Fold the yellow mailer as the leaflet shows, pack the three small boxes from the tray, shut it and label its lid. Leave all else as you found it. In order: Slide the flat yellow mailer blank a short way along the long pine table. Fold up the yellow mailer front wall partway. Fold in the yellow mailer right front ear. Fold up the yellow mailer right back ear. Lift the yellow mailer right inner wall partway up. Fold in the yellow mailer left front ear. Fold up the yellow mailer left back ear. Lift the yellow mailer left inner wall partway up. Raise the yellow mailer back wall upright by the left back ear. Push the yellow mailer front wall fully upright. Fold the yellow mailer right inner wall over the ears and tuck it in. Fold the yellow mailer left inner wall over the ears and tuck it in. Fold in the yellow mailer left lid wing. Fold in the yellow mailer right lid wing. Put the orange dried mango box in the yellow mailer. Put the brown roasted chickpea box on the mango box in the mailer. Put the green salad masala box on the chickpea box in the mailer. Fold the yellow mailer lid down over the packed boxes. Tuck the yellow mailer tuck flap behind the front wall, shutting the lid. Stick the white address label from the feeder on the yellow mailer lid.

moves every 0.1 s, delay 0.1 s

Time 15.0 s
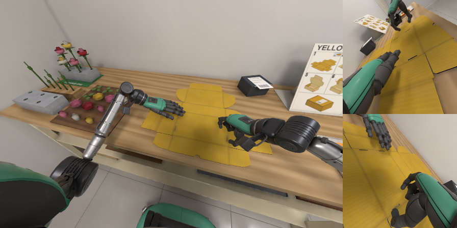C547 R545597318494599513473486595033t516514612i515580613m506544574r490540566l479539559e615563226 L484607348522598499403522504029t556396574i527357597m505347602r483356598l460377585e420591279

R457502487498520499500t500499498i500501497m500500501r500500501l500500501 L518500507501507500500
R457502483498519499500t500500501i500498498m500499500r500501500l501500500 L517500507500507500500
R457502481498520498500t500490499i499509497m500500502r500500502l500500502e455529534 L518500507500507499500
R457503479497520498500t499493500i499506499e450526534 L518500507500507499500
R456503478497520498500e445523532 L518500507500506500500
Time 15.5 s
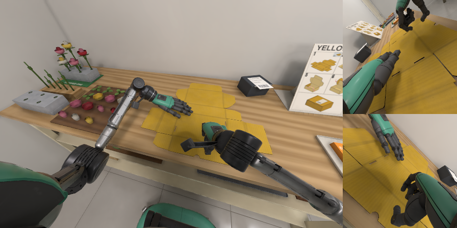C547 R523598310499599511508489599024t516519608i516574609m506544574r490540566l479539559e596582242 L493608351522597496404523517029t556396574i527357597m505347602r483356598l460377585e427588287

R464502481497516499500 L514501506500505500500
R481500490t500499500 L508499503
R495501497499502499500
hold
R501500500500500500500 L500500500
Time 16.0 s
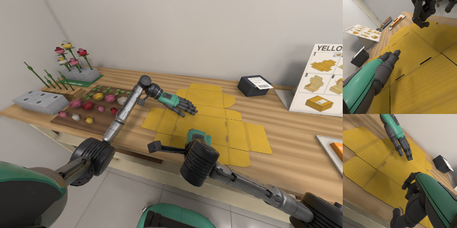C547 R511599304502600508526492596032t516515608i516579609m506544574r490540566l478539560e578589252 L498608353522597495405523522029t556396574i527357597m505347602r483356598l460377585e432585292

R500504501 L499507501
R499513503 L499521501
R498519504 L500530500
R499519504 L501527500
R500513502 L500518500
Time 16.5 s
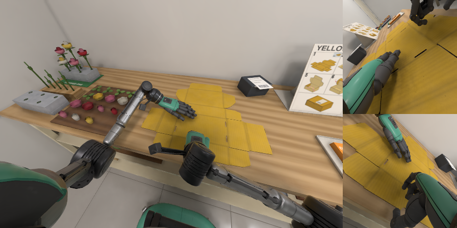C547 R511605305502600508526492596032t516515608i516579609m506544574r490540566l478539560e579589250 L498616353522597495405523522030t556396574i527357597m505346601r483355598l460377585e432586291

L500511499
Lm499503503
R501502501 Lm500503504
Li500503504m500505507r500503504
R501502502t500499501 L500508499m500506508
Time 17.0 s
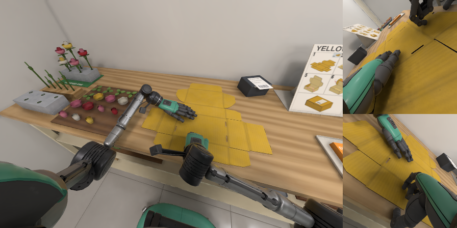C547 R511607306502600508526492596032t515515608i516579609m506544574r490540566l478539560e579590249 L498618354526597495406526522033t556396574i527354593m504343597r482353594l460377585e433587290

R502502506 L501513499i500504505m499505507r500504505
R503502509 L501516498i500505506m500508509
R504502511t501499501 L500515497i500506507m500509510r500505506
R504502509 L500513495500501507500m500510512
R503501506 L499513493i501507509m501509511r501507508
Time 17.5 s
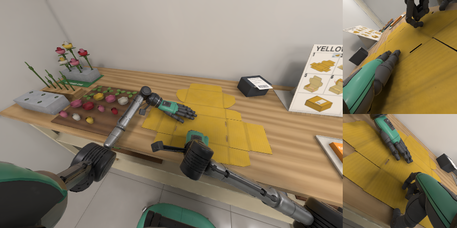C547 R511607309502600507525492596033t515514608i516579609m506544574r490540566l478539560e579590250 L498619354529596495407529521034t556396574i525353592m503342596r481352593l460377585e433588290

R502500505 L499513493i503508509m502509511r502507508
R502499505 Li504508510m503510512r504507509
R502495505t500502500 Li504510511m504511513r505508510
R502489507t500503500 Li505510511m505512513
R502482509t499504499 Li505509510m505513514r506507509
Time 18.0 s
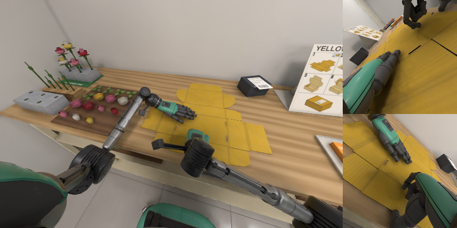C547 R512605309502600507525493596036t516511610i516579609m506544574r490540566l478539560e579589251 L498619353529596495407530520033t556396574i524354593m501343597r479353595l460377585e432589288

R503477512t499506498e498492515 Li506510511m506513514r506507508
R505474516t499507497 Li506511511m506514515r506507508
R507472523t499508496 Li507512512m506515515r507509509
R508475529503500499500t499510495 Lm506516516r507507507
R510485536506499498500t499511495 Li507511511m507516515r507507507
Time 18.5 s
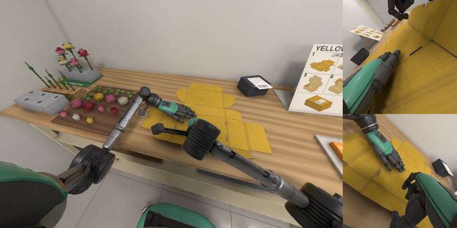C547 R513593315501600508525492597037t516509610i516579609m506544574r490540566l478539560e577586258 L498618353529595495406530519031t556396574i525356596m502345600r481355597l460377585e432589289

R513497538508496498500t499510495 Lm507516515r505508507
R518509535508490498500t500507498 Li508511511
R524517528507485499500t500501500 Lm507516515
R531519522504482499500t499496502 Lm507517516r503509509
R529508512503481500500t499497502e540486475 Li507512511r502509509
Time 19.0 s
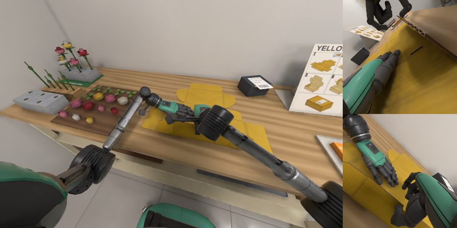C547 R520592329502598519509481598027t516520605i516579609m506544574r490540566l478539560e584582257 L499618353530595495407530519031t556396574i527356596m505345600r485355597l460377585e432589288

R521498496500482500500t498497502
R512490482499483500500t498497502 Lm506518517r501509509
R508487476498483500500t498497501 Lr501509509
R507487475498483500500t498498501 Lr500509509
R507487476499483500500
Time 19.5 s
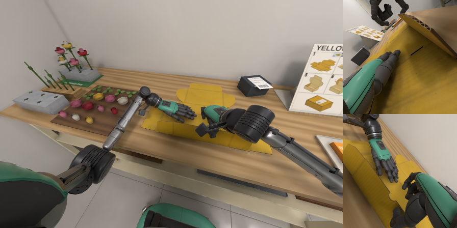C547 R528589323497598517479482596032t516515608i516579609m506544574r490540566l478539560e600575246 L498618353530595495407531519030t556396574i527357597m505346601r485356598l460377585e432589288

R506487478500482500500t499499500 Li506511510r500508509
R508488483499482499500 Lm505518516r499508509
R510489488499483497500 Lr499507508
R511489492499484496500t501500500 Lm505519517r499507507
R509491495499487497500t501501500
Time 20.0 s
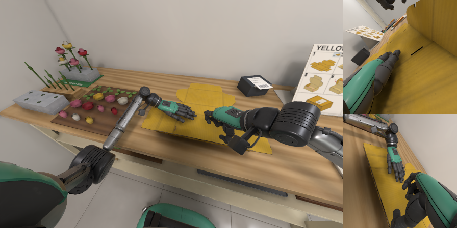C547 R532584314495599515451484586033t514514608i516579609m506544574r490540566l478539560e610566237 L498618353530595495407531519030t556396574i527357597m504346601r484356599l460377585e432589288

R506495498499493498500 Li506510510r498506506
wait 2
Lm506519517r498506506
Li506510509
Lr498506505
R500501502 Lr497506505
Lm506520517
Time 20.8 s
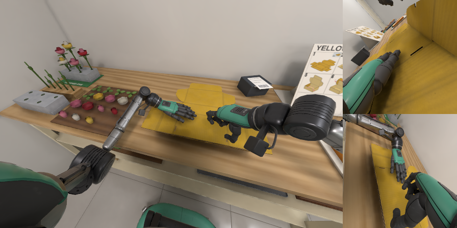C547 R534582313496599514443486581032t515515608i516579609m506544574r490540566l478539560e613563235 L498618353530595495407531519030t556396574i527357597m504346601r483356598l460377585e432589288

R500501502 Lr497506506
Lr497505506
hold
R501501500500499500500t500498503i500502503 Lr497506506
R509503494500495499500t500493510i500508512 Lr497505505
R520506486500490498500t500490515i500510516 Lm507521518
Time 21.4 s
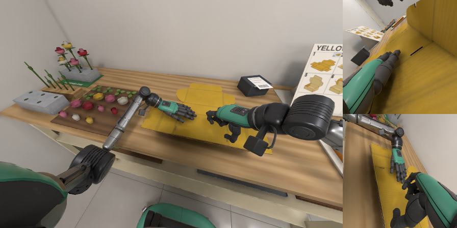C547 R534582313496599514443486581033t515514609i515580609m506544574r490540566l478539560e613563235 L498618353530595495407531519030t556396574i527357597m504346601r483356598l460377585e432589288

R526507482500488498500t501484513i500514512
R527507481500487498500t500484507i500513505
R527508481500487498500t502485501i500511500 Li506509509
R527508481500487498500t499491498i500509498
R526507482500488497500t499495498 Lr497504504
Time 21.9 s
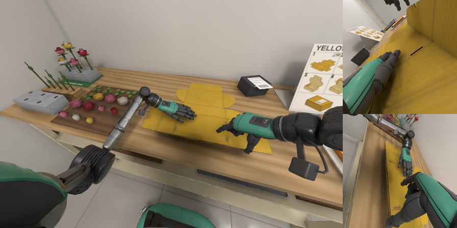C547 R546585304497599514427488568064t516493625i515601625m506544574r490540566l478539560e620550218 L498618353530595495407531519030t556396574i527357597m504346601r483356598l460377585e432589288

R526507482500488497500
R527508481500487498500i500501500 Lm507522519
R527508481500487498500t500499500
R527508481500487498500
R526508482500487497500
